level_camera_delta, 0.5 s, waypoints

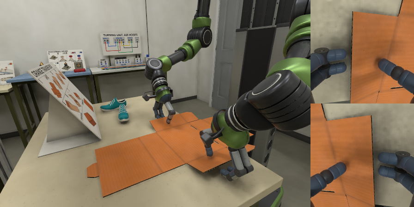R 27 296 593, 4 98 -17, -42 17 89, 45, tips 0 -32 129, 12 30 130, -12 30 131. L 151 297 333, -10 98 14, -41 -17 90, 44, tips 0 31 129, 12 -30 130, -12 -30 130. Base. Camera 1086, -2 34 94, 100 5 0

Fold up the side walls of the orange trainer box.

R514503474527501514501t500500500i500500500m500500500 L487503528472499488501t500501500i500500500m500500500 B500500500
